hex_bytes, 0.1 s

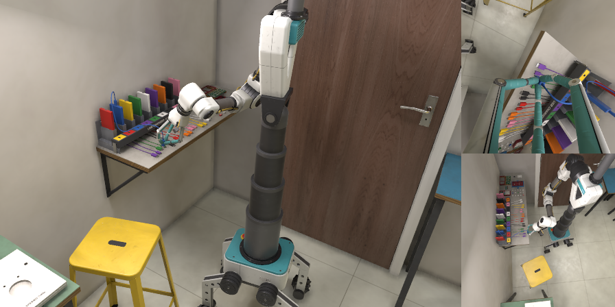R -247 838 1453, -43 86 27, -73 -51 46, 2, tips 0 -5 197, 8 5 199, -7 4 199. Base. Camera 1737, 2 52 85, 100 -4 0

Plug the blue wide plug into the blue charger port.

79F904823800800800CA1800800800800800800800800800800800800
